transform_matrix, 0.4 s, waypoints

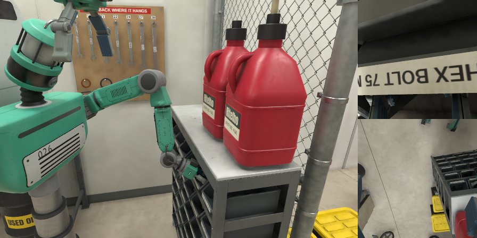R 410 -240 606, 0 0 -100, 0 100 0, 116. L 630 238 46, 87 7 -49, -12 99 -8, 38. Base. Camera 631 -599 633, -16 93 -34, 99 17 0
right matrix: -1.000 0.001 -0.001 0.410 0.001 1.000 0.002 -0.240 0.001 0.002 -1.000 0.606; gripper: 0.116
left matrix: -0.479 -0.124 0.869 0.630 -0.127 0.989 0.071 0.238 -0.869 -0.076 -0.489 0.046; gripper: 0.038
base: 0.000 0.000 0.000

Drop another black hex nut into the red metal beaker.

right matrix: -1.000 0.001 -0.001 0.411 0.001 1.000 0.002 -0.240 0.001 0.002 -1.000 0.605
left matrix: -0.536 -0.081 0.840 0.641 -0.067 0.996 0.053 0.242 -0.841 -0.028 -0.540 0.034
